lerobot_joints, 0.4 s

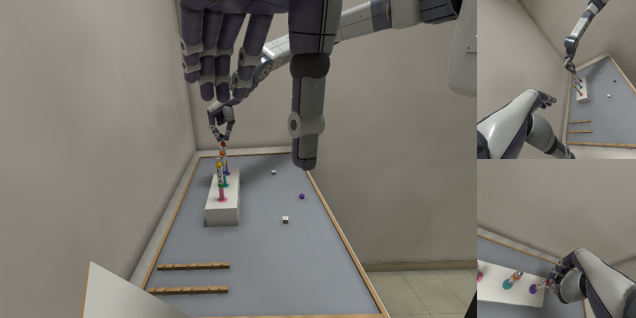R joints 76 66 -93 109 43 -63 75, 559 -339 192, -1 1 -100, 95 -30 -1, 2, tips 15 37 124, 24 56 126, 6 52 124, -10 43 56, -22 42 51. L joints 42 49 -24 120 88 -75 -15, 478 151 364, 11 -23 -97, -40 88 -26, 96, tips 15 12 123, 21 -106 124, 4 -106 125, -13 -107 122, -28 -104 102. Torso joints 852. Base. Camera 493 349 408, 3 -92 -39, -100 -1 -7
{"right_j1.pos": 76.0, "right_j2.pos": 66.1, "right_j3.pos": -93.0, "right_j4.pos": 109.3, "right_j5.pos": 43.3, "right_j6.pos": -62.8, "right_j7.pos": 74.9, "right_grip.pos": 2, "right_thumb_x.pos": 14.7, "right_thumb_y.pos": 37.2, "right_thumb_z.pos": 124.1, "right_index_x.pos": 24.3, "right_index_y.pos": 56.2, "right_index_z.pos": 126.1, "right_middle_x.pos": 6.3, "right_middle_y.pos": 52.1, "right_middle_z.pos": 124.5, "right_ring_x.pos": -9.9, "right_ring_y.pos": 43.2, "right_ring_z.pos": 56.1, "right_little_x.pos": -21.9, "right_little_y.pos": 42.0, "right_little_z.pos": 51.2, "left_j1.pos": 42.3, "left_j2.pos": 49.2, "left_j3.pos": -24.0, "left_j4.pos": 119.6, "left_j5.pos": 88.1, "left_j6.pos": -75.1, "left_j7.pos": -15.1, "left_grip.pos": 100, "left_thumb_x.pos": 15.0, "left_thumb_y.pos": 12.0, "left_thumb_z.pos": 123.1, "left_index_x.pos": 21.1, "left_index_y.pos": -105.7, "left_index_z.pos": 124.2, "left_middle_x.pos": 4.0, "left_middle_y.pos": -106.2, "left_middle_z.pos": 125.3, "left_ring_x.pos": -12.5, "left_ring_y.pos": -106.9, "left_ring_z.pos": 121.5, "left_little_x.pos": -28.1, "left_little_y.pos": -104.4, "left_little_z.pos": 102.2, "t1.pos": 851.7, "forward.pos": 0.0, "left.pos": 0.0, "turn_left.pos": 0.0}

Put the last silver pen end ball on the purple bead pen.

{"right_j1.pos": 74.0, "right_j2.pos": 51.9, "right_j3.pos": -88.2, "right_j4.pos": 101.6, "right_j5.pos": 45.1, "right_j6.pos": -98.0, "right_j7.pos": 116.0, "right_grip.pos": 0, "right_thumb_x.pos": 15.9, "right_thumb_y.pos": 45.2, "right_thumb_z.pos": 121.8, "right_index_x.pos": 22.0, "right_index_y.pos": 47.6, "right_index_z.pos": 123.0, "right_middle_x.pos": 6.4, "right_middle_y.pos": 52.0, "right_middle_z.pos": 124.4, "right_ring_x.pos": -10.0, "right_ring_y.pos": 43.5, "right_ring_z.pos": 56.0, "right_little_x.pos": -21.5, "right_little_y.pos": 42.0, "right_little_z.pos": 51.2, "left_j1.pos": 42.4, "left_j2.pos": 49.2, "left_j3.pos": -23.9, "left_j4.pos": 119.6, "left_j5.pos": 88.1, "left_j6.pos": -75.2, "left_j7.pos": -15.1, "left_grip.pos": 100, "left_thumb_x.pos": 15.0, "left_thumb_y.pos": 12.0, "left_thumb_z.pos": 123.1, "left_index_x.pos": 21.1, "left_index_y.pos": -105.6, "left_index_z.pos": 124.2, "left_middle_x.pos": 4.0, "left_middle_y.pos": -106.2, "left_middle_z.pos": 125.3, "left_ring_x.pos": -12.6, "left_ring_y.pos": -106.9, "left_ring_z.pos": 121.5, "left_little_x.pos": -28.1, "left_little_y.pos": -104.4, "left_little_z.pos": 102.2, "t1.pos": 850.8, "forward.pos": 0.0, "left.pos": 0.2, "turn_left.pos": 0.0}
